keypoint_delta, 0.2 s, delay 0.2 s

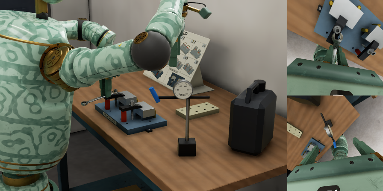R 88 383 1332, -1 100 0, -14 0 -99, 110. L -144 619 1667, 0 100 0, 74 0 -68, 15. Base. Camera 716, 0 35 94, 100 1 0

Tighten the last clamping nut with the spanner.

R500500500 L497500506488500509512500491 B500500500
